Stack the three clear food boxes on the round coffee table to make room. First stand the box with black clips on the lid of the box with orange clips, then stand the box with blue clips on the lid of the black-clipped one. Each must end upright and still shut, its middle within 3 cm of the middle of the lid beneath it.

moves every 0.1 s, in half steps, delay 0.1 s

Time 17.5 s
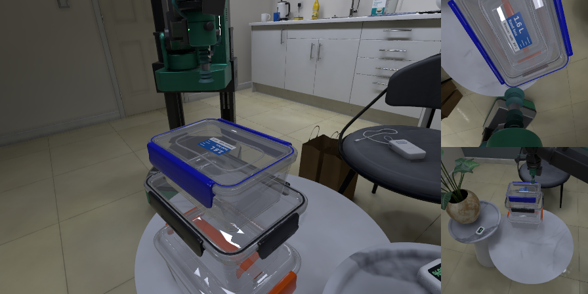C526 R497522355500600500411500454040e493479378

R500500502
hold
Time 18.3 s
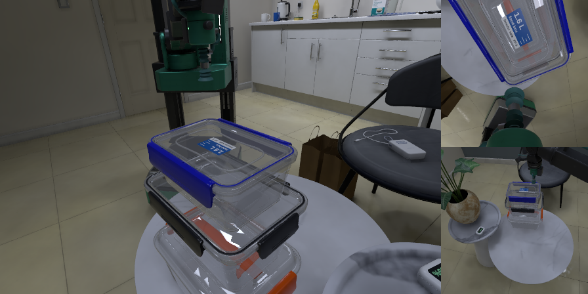C526 R497522355500600500411500454040e493478379

done
